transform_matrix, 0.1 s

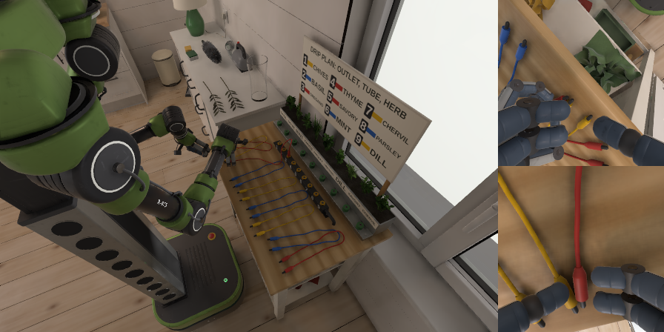R 375 199 774, -7 1 -100, -21 -98 0, 18, tips 0 -18 129, 12 17 131, -12 17 131. L 270 225 843, 44 -21 -87, -53 73 -44, 18, tips 0 18 129, 12 -17 131, -12 -17 131. Base. Camera 249 -542 1608, 18 62 -77, 92 -37 -9
right matrix: 0.975 -0.213 -0.067 0.375 -0.213 -0.977 0.010 0.199 -0.068 0.005 -0.998 0.774; gripper: 0.018; thumb: 0.000 -0.018 0.129; index: 0.012 0.017 0.131; middle: -0.012 0.017 0.131
left matrix: -0.726 -0.526 0.443 0.270 -0.654 0.726 -0.212 0.225 -0.210 -0.444 -0.871 0.843; gripper: 0.018; thumb: 0.000 0.018 0.129; index: 0.012 -0.017 0.131; middle: -0.012 -0.017 0.131
base: 0.000 0.000 0.000

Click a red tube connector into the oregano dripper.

right matrix: 0.975 -0.213 -0.066 0.373 -0.213 -0.977 0.011 0.192 -0.067 0.003 -0.998 0.770; gripper: 0.017; thumb: 0.000 -0.018 0.130
left gripper: 0.019; thumb: 0.000 0.018 0.130; middle: -0.012 -0.018 0.131
